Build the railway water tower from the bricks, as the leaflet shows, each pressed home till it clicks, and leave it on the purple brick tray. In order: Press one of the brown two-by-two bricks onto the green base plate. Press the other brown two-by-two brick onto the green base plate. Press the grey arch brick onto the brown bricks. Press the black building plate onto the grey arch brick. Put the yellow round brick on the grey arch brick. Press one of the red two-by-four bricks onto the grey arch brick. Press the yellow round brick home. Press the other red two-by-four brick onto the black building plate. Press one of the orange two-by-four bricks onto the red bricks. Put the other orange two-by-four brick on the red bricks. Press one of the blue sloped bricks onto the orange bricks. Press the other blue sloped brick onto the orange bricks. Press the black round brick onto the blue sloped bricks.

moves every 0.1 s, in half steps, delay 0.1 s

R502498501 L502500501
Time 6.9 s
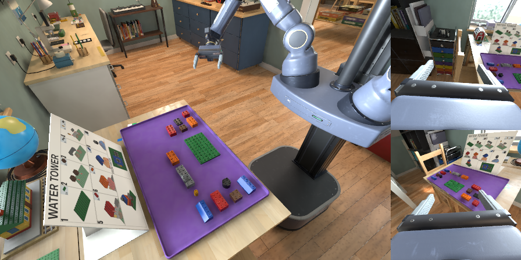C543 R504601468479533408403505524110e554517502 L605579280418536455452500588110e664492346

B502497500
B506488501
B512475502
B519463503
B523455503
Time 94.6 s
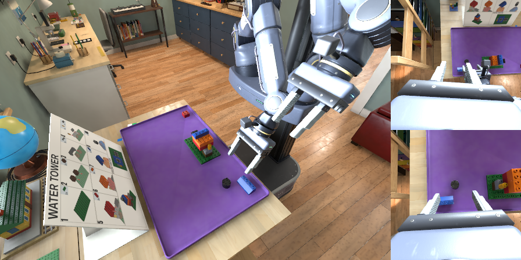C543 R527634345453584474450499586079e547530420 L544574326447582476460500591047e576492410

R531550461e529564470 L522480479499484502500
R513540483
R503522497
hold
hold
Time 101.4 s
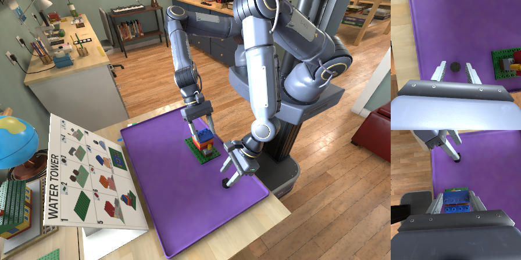C543 R499631378526584453412500452062e474551477 L515645340454588487472500596047e535526387

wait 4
R498498506498500499500
R497500510
R497502510498500499500
R498506506
R501508502
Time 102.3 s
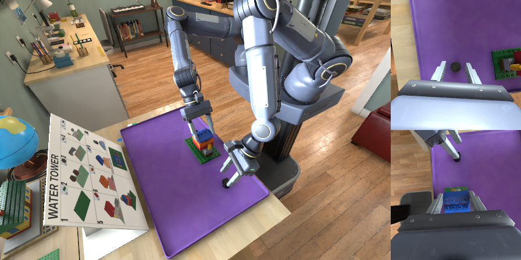C543 R499631379526584452412500452062e473552479 L515645340454588487472500596047e535526387

R501510502
R502510501
R501510502
R501512502
hold
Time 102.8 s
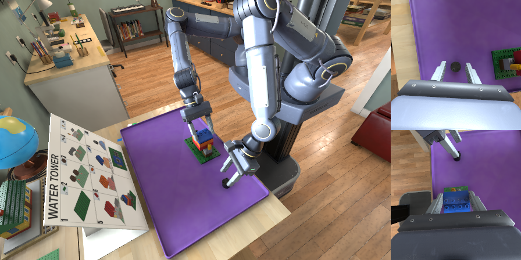C543 R498632379526583451412499452062e473553479 L515645340454588487472500596047e535526387

hold
R502516501503500503500
R502522501
R501524502
R499526502
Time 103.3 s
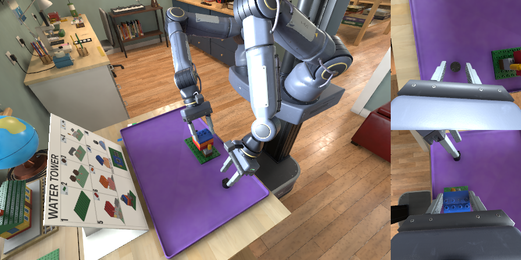C543 R499633379526583451412499452062e473553479 L515645340454588487472500596047e535526387

R499522502504500501500
hold
hold
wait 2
R502512501 L500514500
R502504501500500500500 L500530500
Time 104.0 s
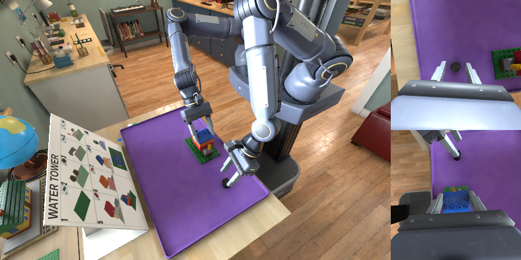C543 R499633379526583451412499452062e473553479 L515645340454588487472500596047e535526387

L499536502
L501532502
L502522501
L502514501
hold
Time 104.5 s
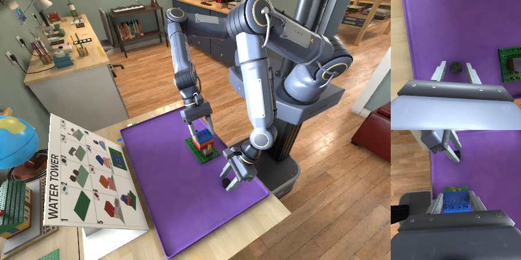C543 R498633379526583451412500452062e473553479 L515653340454588487472500596047e531533385

hold
hold
R502502501500500500514 L502498501500500500472
L502500501
hold
R502500501
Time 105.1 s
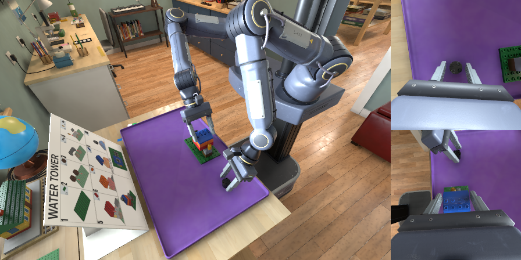C543 R498633379526583452412500452076e473553479 L515654340454588487472500596047e531534385

hold
hold
hold
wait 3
R499474502500502500500 L498478506
R496450509500506500500 L494454513
